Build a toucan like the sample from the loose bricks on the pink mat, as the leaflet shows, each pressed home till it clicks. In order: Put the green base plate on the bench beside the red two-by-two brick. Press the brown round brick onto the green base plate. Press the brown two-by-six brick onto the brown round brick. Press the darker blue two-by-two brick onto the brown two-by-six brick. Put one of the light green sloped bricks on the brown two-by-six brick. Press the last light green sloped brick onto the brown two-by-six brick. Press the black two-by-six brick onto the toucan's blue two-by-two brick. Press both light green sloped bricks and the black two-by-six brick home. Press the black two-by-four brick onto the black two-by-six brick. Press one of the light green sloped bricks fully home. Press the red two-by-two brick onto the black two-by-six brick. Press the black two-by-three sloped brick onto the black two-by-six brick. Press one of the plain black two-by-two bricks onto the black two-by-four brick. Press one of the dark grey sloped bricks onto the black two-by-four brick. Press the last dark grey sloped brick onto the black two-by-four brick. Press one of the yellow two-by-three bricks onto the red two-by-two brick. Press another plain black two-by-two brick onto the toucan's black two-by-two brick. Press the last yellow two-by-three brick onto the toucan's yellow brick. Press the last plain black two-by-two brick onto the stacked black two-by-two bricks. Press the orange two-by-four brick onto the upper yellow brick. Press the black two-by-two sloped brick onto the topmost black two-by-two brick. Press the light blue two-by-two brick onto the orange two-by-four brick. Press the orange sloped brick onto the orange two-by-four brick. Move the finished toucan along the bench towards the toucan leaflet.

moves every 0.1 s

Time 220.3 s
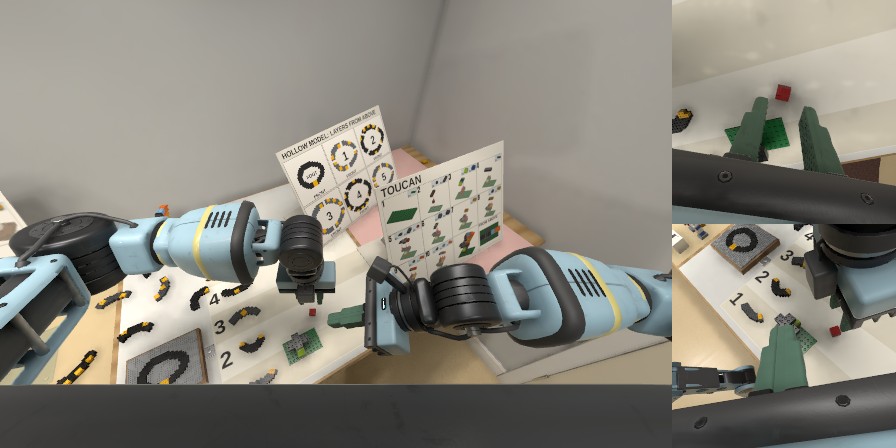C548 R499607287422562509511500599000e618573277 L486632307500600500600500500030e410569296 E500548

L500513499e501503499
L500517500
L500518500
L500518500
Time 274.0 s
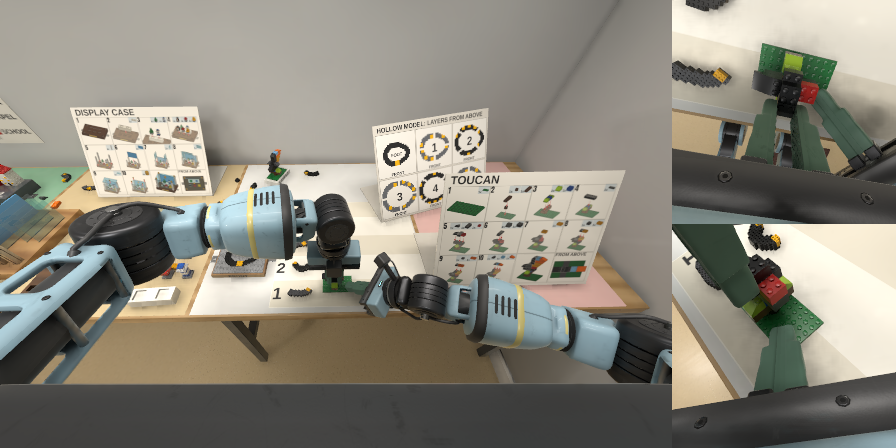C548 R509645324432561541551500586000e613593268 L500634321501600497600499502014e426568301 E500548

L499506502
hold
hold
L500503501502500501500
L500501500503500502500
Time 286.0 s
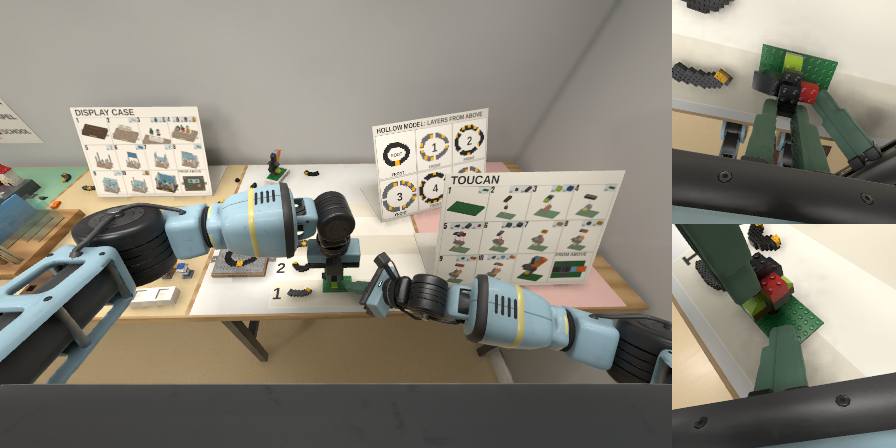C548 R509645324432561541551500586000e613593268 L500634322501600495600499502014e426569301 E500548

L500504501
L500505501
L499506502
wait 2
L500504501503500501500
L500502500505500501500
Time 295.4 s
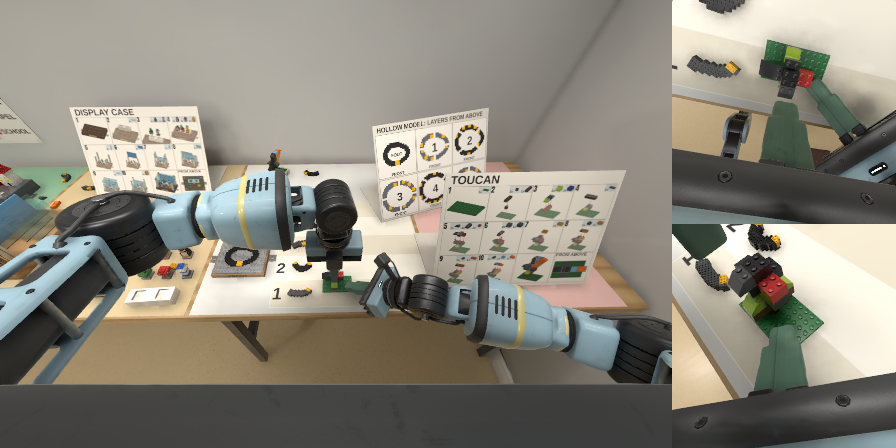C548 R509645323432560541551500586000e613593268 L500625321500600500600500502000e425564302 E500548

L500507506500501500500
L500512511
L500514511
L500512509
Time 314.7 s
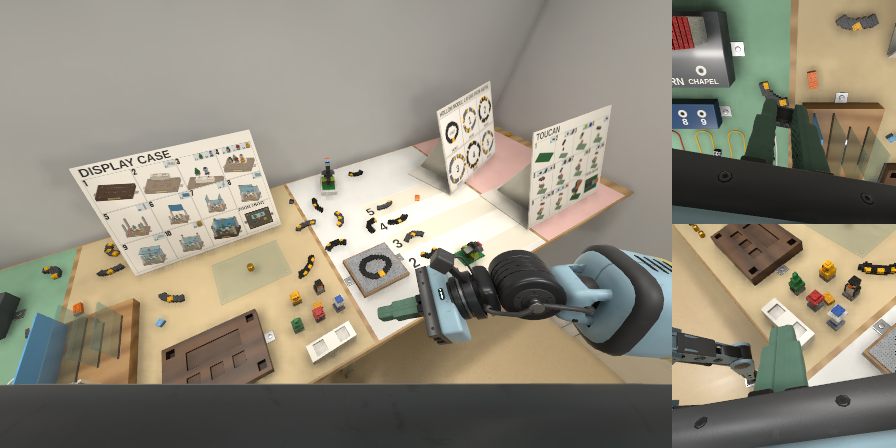C548 R521607290421561504505500600000e635562260 L327603309500600500597500524014e355547238 E500548

R500500500 L552486497500502500500
L555493497499502499500
L556498497499503499500
L556500497
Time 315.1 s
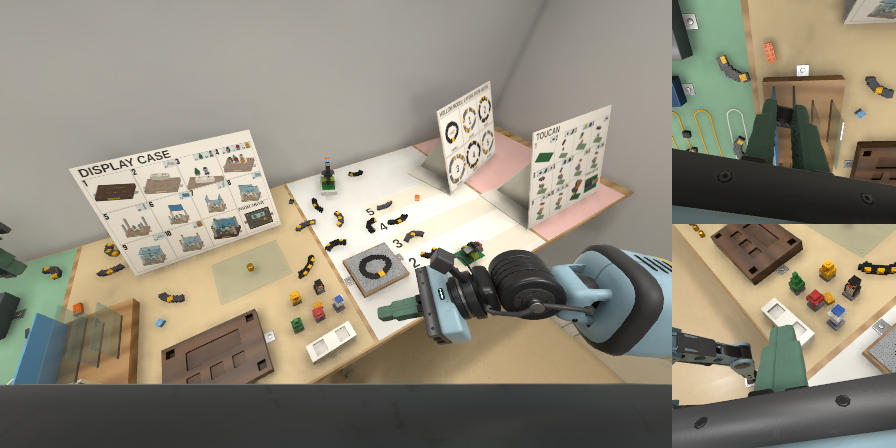C548 R521607290421561504505500600000e635563260 L350600307499600500598501520014e354545230 E500548

L556501497500502499500
L556502496500502499500
L556502497500502499500
L556501497499502499500
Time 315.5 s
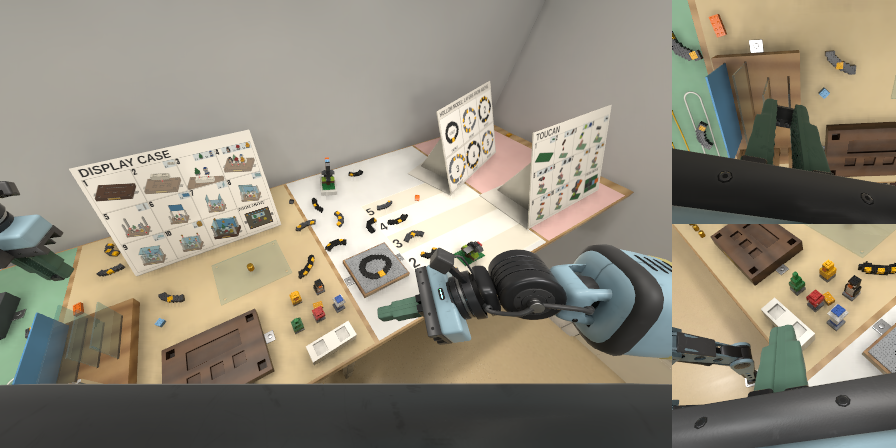C548 R521607290421561504505500600000e635563260 L374600306499600501598501518014e354545230 E500548

L557501497499503499500
L556501497e502500518
L555501497500502499500e504498522
L555500497500502499500
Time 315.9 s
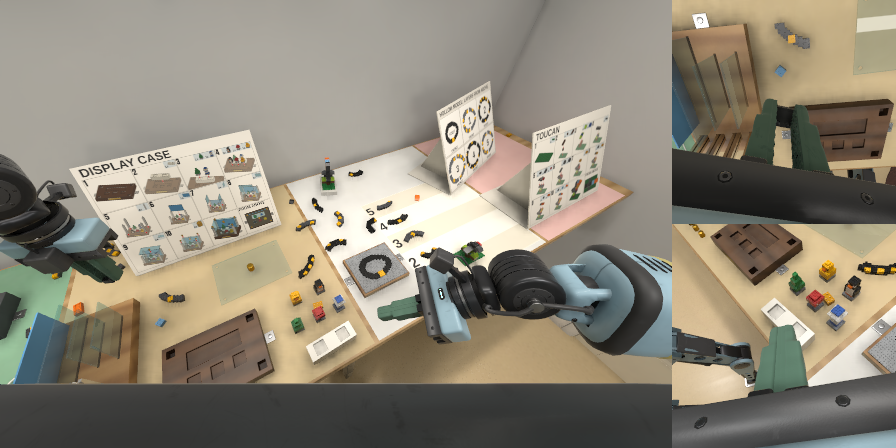C548 R521607290421561504505500600000e635563260 L398600305500600500599500514014e355546238 E500548

L555501496500502499500
L555500497500502499500
L555500497500503500500
L555500497
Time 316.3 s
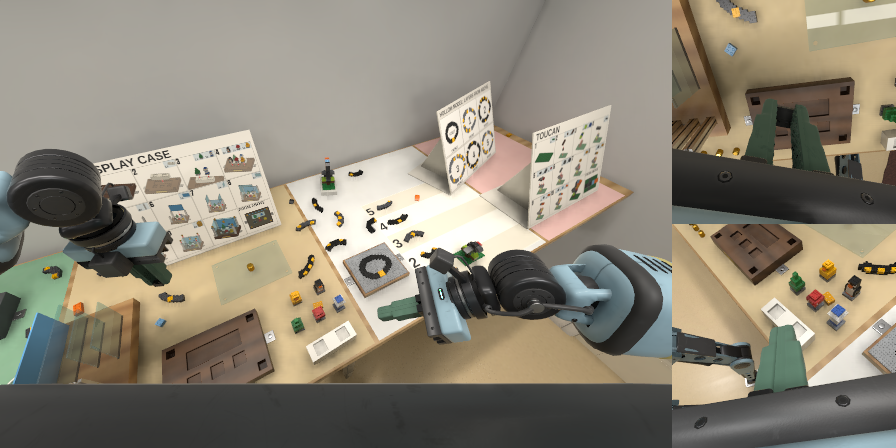C548 R521607290421562504505500600000e635563260 L422600303499600500599501511014e360547253 E500548

L555500497500502499500e522500543
L555500497500502499500e526499544
L555500497500502500500e531500545
L555500496500502500500e536501544
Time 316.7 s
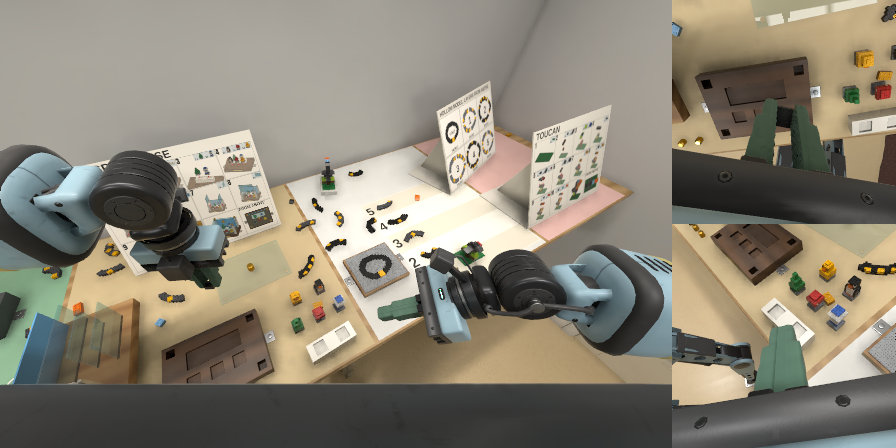C548 R521607290421562504505500600000e635563260 L446600301499600500600501508014e372547273 E500548

L555500497500503499500e538501541
L555500497
L555500497500502499500
L555500497500502500500
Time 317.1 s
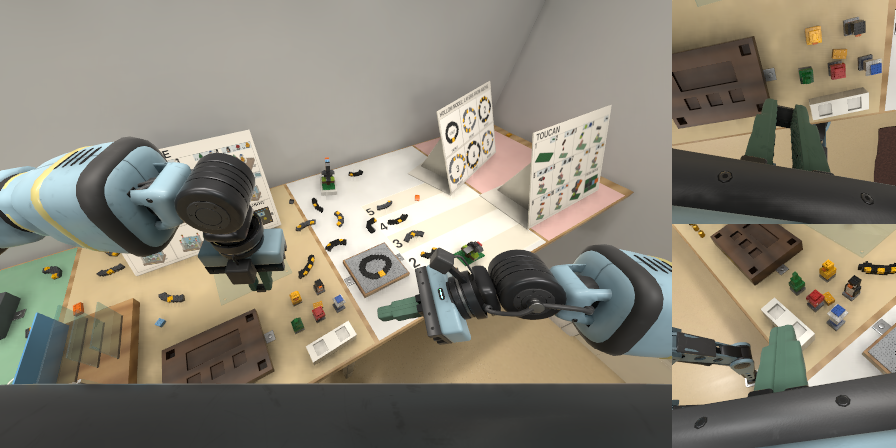C548 R521607290421562504505500600000e635563260 L470600300500600500600500505014e390548290 E500548

L555501497500502500500
L555503496500502499500e553500524
L553509496500502499500
L550515497501502500500
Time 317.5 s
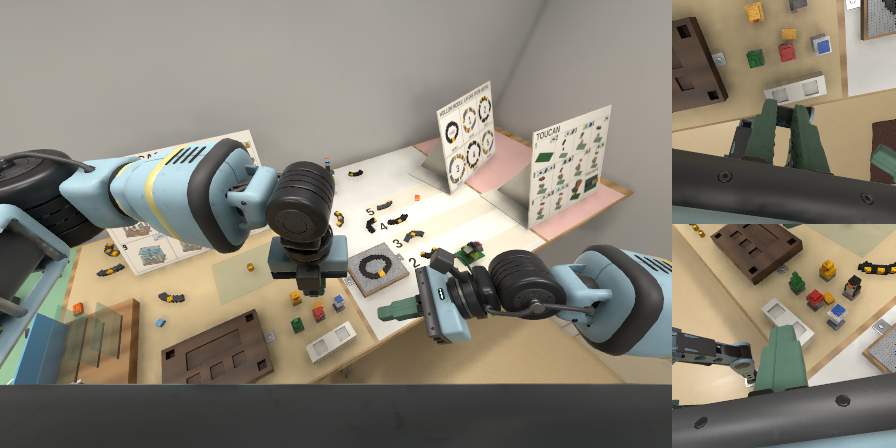C548 R521607289421562504505500600000e635563260 L493603298500600499600500502014e413549301 E500548

L536520498501502500500
L519522499500502499500
L506515500
L501506499
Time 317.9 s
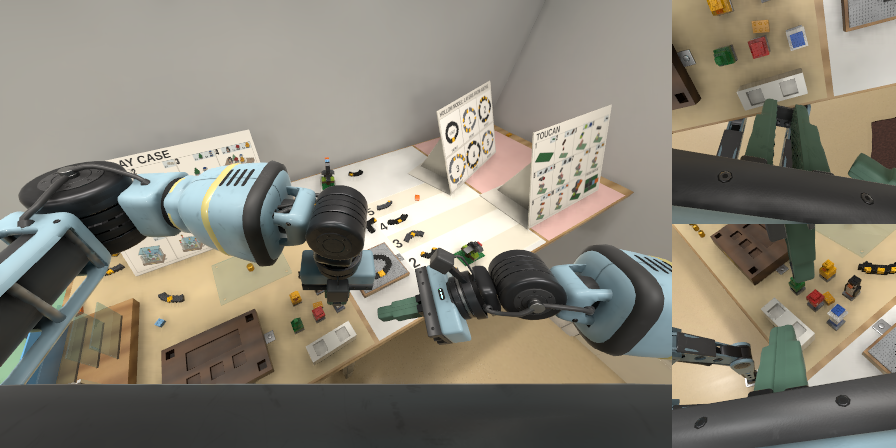C548 R521607289421562504505500600000e635562260 L501610297500600500600500500014e424554303 E500548

hold
L500500500
hold
B501497501
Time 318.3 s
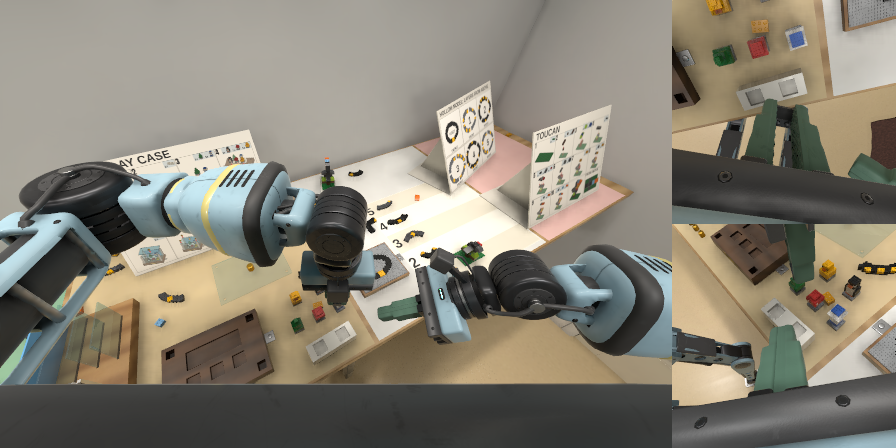C548 R521607290421561504505500600000e635563260 L501610297500600500600500500014e424554303 E500548

B502492504
B504485507
B506479510
B508473512
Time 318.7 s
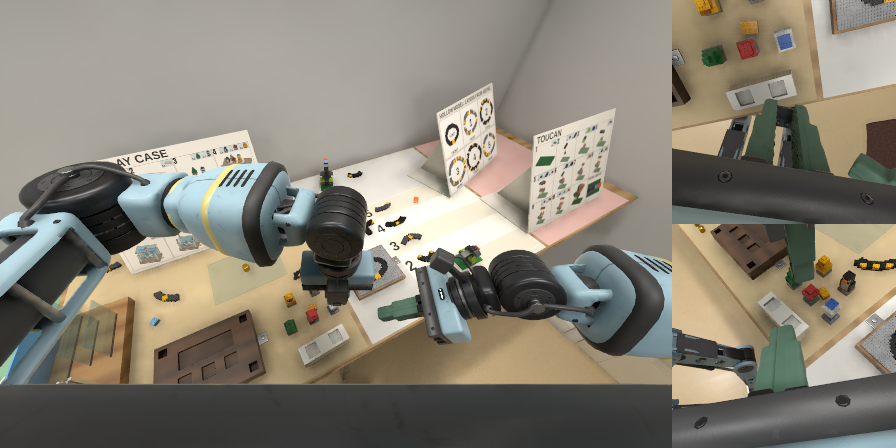C548 R521607290421562504505500600000e634563259 L501610298500600500600500500014e423554303 E500548

B509469514
B509467516
B510466516
B510466516
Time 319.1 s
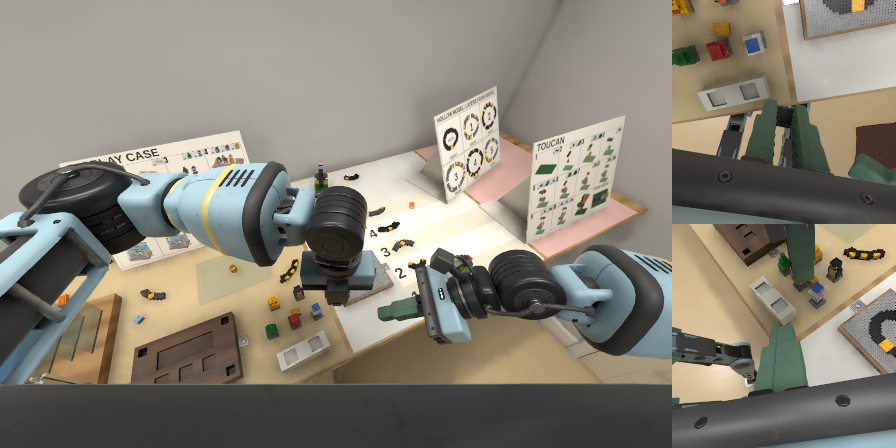C548 R521607290421561504505500600000e633563259 L501610298500600500600500500014e422554303 E500548

B509468515
B508471514
B507475512
B506481509
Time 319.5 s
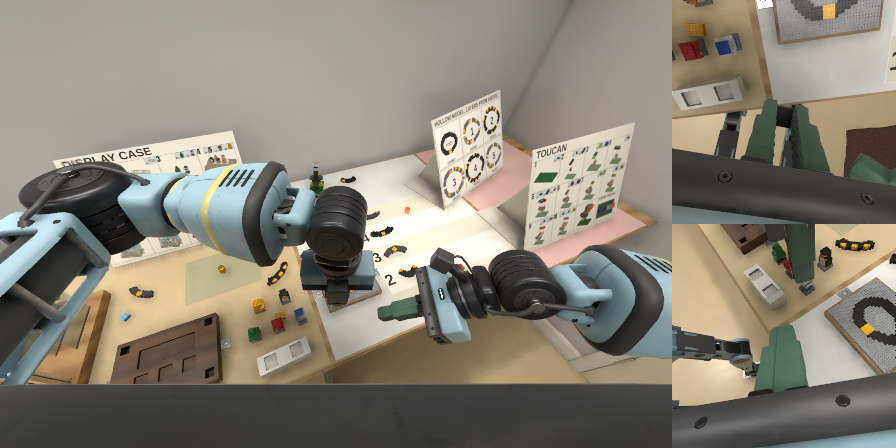C548 R521607289421561504505500600000e634563259 L501610297500600500600500500014e423554303 E500548

B504487506
B502493503
B501496502
B501494503
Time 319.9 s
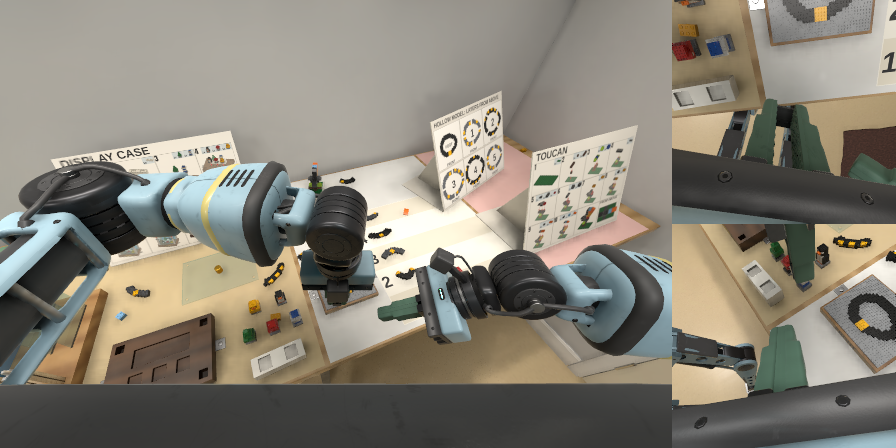C548 R521607290421562504505500600000e635563260 L501610298500600500600500500014e424554303 E500548

B503487506
B505480510
B506474512
B507470514
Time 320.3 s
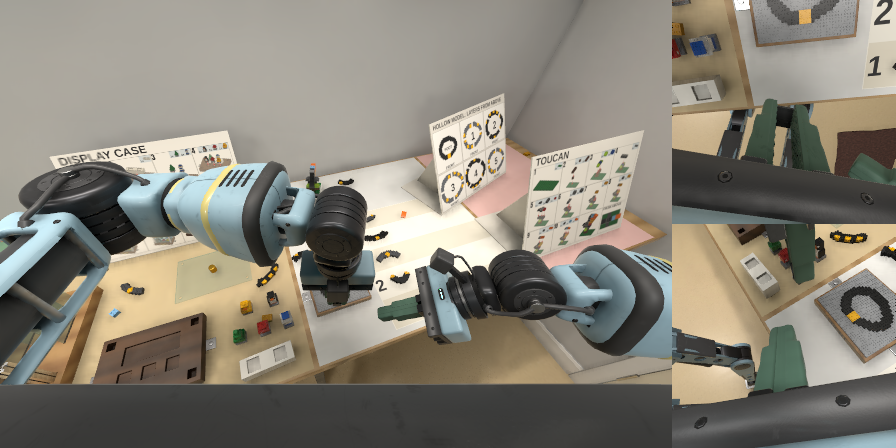C548 R521607289421562504505500600000e633562259 L501610297500600500600500500014e423554303 E500548

B508467515
B508466516
B508466516
B507467516
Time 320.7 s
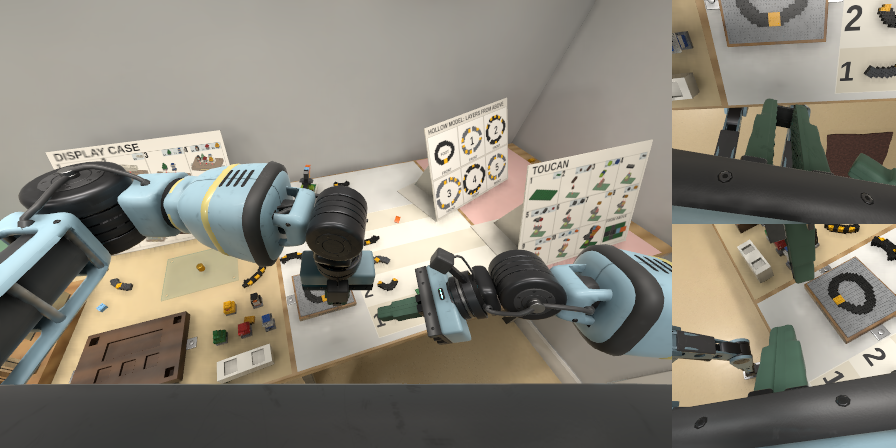C548 R521607289421561504505500600000e633562259 L501610297500600500600500500014e422554303 E500548

B507470514
B506474512
B505479510
B503485507
